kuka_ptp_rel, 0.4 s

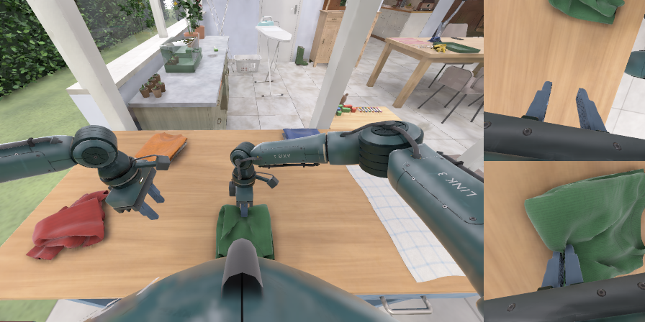R joints 81 9 -110 78 -80 73 -25, 409 -7 845, -26 -1 -97, -97 -2 26, 5. L joints 88 67 -98 127 88 -74 -31, 355 223 964, 0 -18 -98, -100 -1 0, 38. Torso joints 443. Base. Head 0 45. Camera 111 0 1373, 71 0 -70, 0 -100 0

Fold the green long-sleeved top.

R: PTP_REL {A1 0.06, A2 0.13, A3 -0.04, A4 0.50, A5 -0.09, A6 -0.09, A7 0.36}
R: GRIP(3.2)
